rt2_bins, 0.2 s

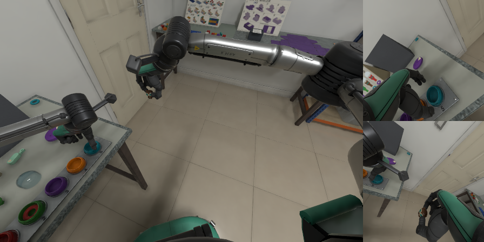R 520 -18 190, 0 0 -100, 82 57 0, 9, tips 17 29 106, 18 63 108, 6 44 66, -10 41 58, -21 41 53. L 473 236 57, -11 9 -99, -65 -76 0, 64, tips 15 -7 125, 24 -86 126, 7 -86 125, -10 -41 65, -21 -39 58. Base. Head -14 42. Camera 136 -20 490, 63 -18 -76, -24 -97 3

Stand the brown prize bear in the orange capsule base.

0 128 128 128 128 128 128 240 128 128 128 128 128 128 128 128 128 128 128 128 128 128 128 119 145 145 129 126 142 86 128 128 128 128 128 128 128 128 128 128 129 128 128 128 129 128 128 128 128 128
